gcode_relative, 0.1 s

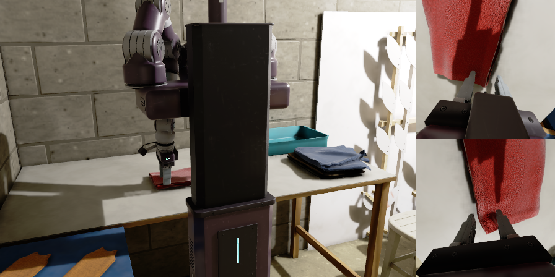R 221 -93 846, 18 0 -98, 98 -2 18, 46. L 224 112 847, 17 1 -99, -99 0 -17, 46. Base. Camera -1001 366 1342, 91 -32 -27, -34 -94 -2

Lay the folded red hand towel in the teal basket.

T1 G91 G1 X2.1 Y0.2 Z0.0
T2 G91 G1 X2.4 Y-0.1 Z0.1
M100 (base) -2.0 0.0 0.0
